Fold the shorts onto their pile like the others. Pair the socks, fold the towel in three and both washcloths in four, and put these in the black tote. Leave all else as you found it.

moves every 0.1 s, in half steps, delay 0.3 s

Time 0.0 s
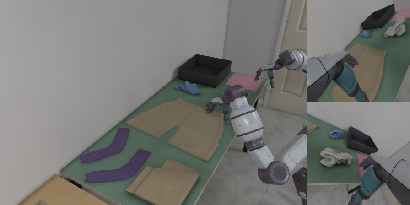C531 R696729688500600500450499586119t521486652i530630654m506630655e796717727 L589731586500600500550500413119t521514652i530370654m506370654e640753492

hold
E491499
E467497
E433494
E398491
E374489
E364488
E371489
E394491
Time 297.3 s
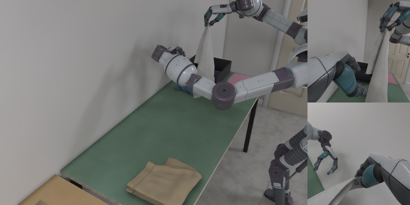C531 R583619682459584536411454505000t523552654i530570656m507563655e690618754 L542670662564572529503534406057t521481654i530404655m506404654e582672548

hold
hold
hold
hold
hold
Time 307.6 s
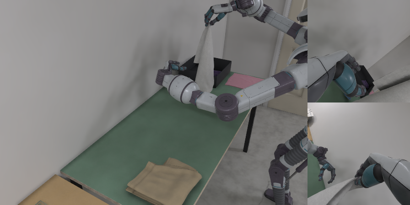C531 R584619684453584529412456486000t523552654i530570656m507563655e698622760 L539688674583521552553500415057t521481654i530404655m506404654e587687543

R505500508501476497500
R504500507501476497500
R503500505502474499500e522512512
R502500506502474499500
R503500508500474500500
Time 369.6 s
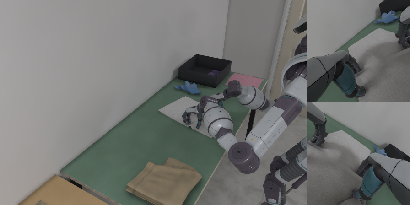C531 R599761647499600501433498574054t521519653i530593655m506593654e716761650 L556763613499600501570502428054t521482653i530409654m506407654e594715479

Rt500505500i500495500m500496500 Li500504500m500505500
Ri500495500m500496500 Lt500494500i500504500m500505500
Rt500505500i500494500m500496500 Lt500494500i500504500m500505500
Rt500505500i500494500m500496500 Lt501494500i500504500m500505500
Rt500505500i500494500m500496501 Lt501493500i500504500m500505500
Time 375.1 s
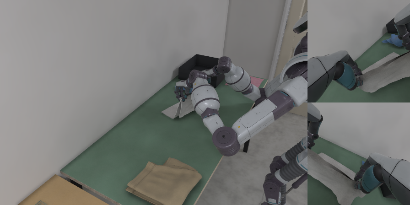C531 R580724671492599509435488575001t520540654i530562655m503560654e687747665 L538725634492599510565512425000t521457654i530437655m508438654e578707501

hold
L499500498
hold
hold
hold
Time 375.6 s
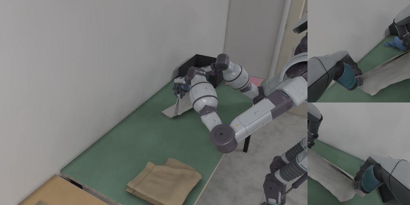C531 R577721675491599510434487574001t520540654i530562655m503560654e684746667 L536722638491599510566514426000t521457654i530437655m508438654e577707505

hold
hold
hold
hold
hold
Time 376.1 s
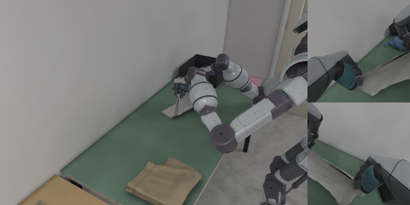C531 R577721675491599510434486574001t520540654i530562655m503560654e685746667 L535722638491599510566514426000t521457654i530437655m508438654e577707505

hold
hold
hold
Re507490529
Re512474564
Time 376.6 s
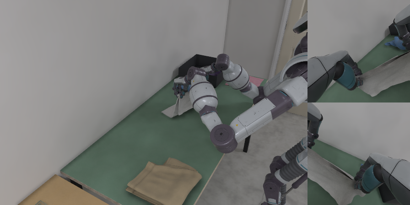C531 R577721675491599510434486574001t520540654i530562655m503560654e685746667 L535722638491599510566514426000t521457654i530437655m508438654e577707505

R502500503e513460588
R502500503500500500500m504488494e512454590
Re510450587
Re509446585
R501500502m498487493e508442581
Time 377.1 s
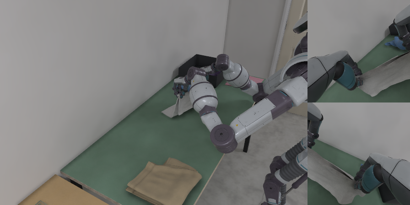C531 R577722674491599510434486574001t520540654i530562655m503560654e686741677 L535722638491599510566514426000t521457654i530437655m508438654e577707505

Re508438577
Re506434573
Re503432570
R501500502e503430565
Re502436554
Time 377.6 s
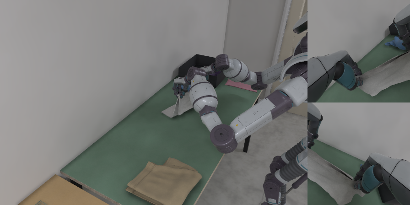C531 R577721675491599511434486574001t520540654i530562655m504561655e688728697 L535722638491599510566514426000t521457654i530437655m508438654e577707505

R504500502
hold
R503504501500500500500
R500500500
hold
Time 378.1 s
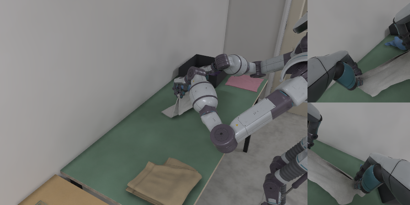C531 R577721675491599511434486574001t520540654i530562655m503560655e688713711 L535722638491599510566514426000t521457654i530437655m508438654e577707505

hold
hold
hold
hold
R504510499 L499510496
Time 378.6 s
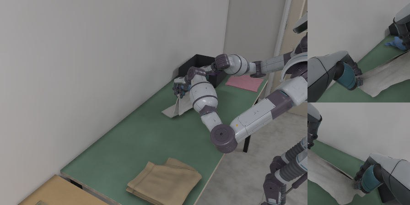C531 R577721675490599511434486574001t520540654i530562655m503560655e688713711 L535722638491599510566514426000t521457654i530437655m508438654e577707505

R505520497 L501518494501500502500
R507532493503500501500e516510502 L504530492502500503500
R511534491505500504500e517512501 L507536488504500502500
R517534486505500504500e521516498 L512538485505500504500
R523532480505500504500e521518496 L516534480505500504500
